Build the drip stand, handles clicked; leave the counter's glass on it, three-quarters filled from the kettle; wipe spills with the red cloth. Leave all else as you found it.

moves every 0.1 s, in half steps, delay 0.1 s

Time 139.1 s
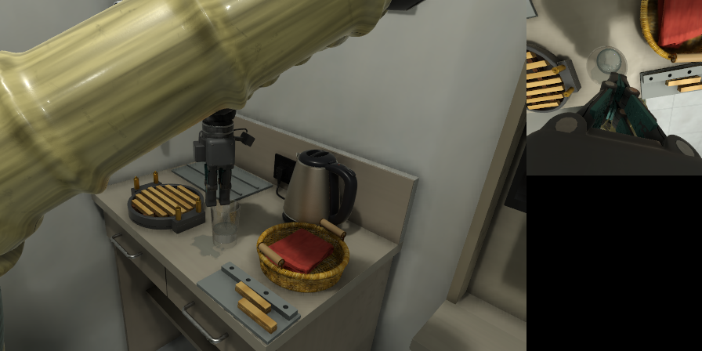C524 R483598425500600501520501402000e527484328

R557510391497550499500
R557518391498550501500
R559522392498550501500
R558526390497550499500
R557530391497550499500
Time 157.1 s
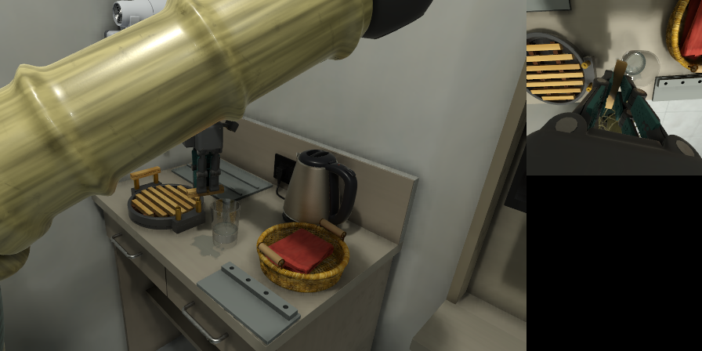C524 R469595449500600499552499415015e522494351

R470522562503460501500
R482538534502478499500
R493540514502490499500
R499534503
R500520500
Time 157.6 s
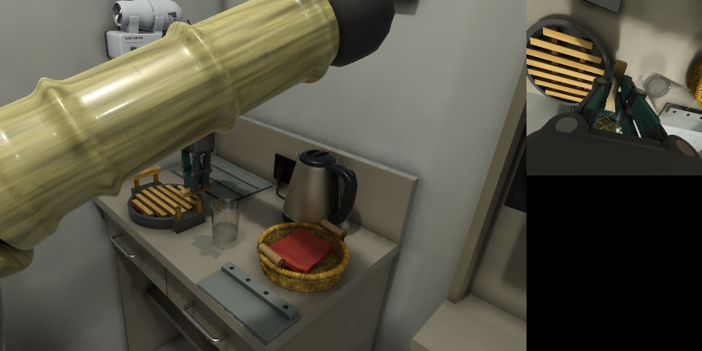C524 R464603458500600500569500428015e520502362

R500508500
hold
hold
hold
hold
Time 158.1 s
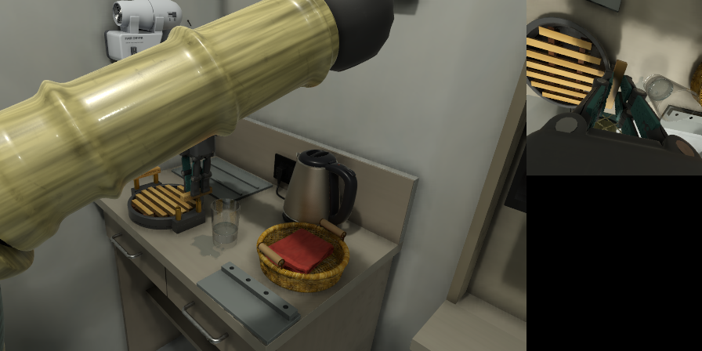C524 R464604458500600500569500428015e520503362

R494500495
R488502489
R482502484
R478504481e494488499
R484510487
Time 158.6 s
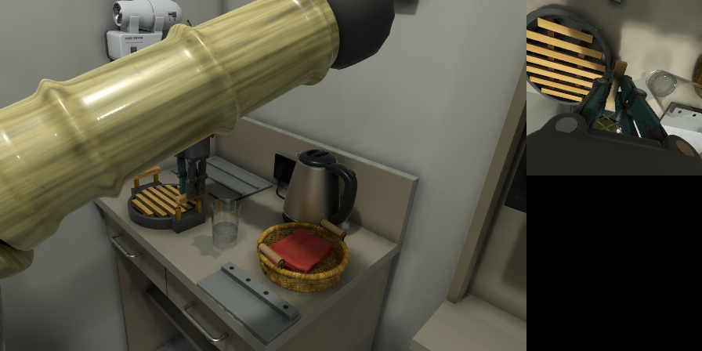C524 R460605455501600500569500428015e519501362

R491516494
R497516499
R500514500
hold
R500508500
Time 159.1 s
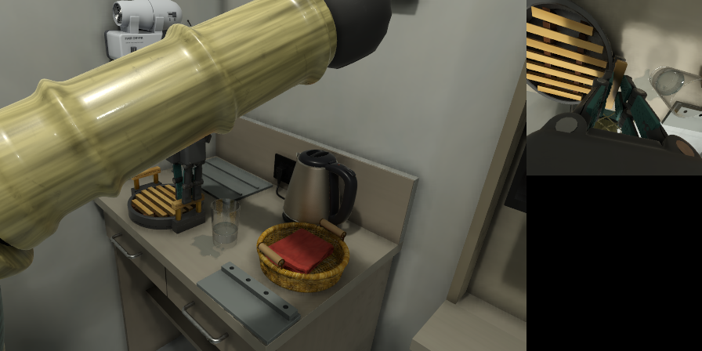C524 R459607454501600500569500428015e519502363

hold
hold
R500520500
R500528500
R501520502
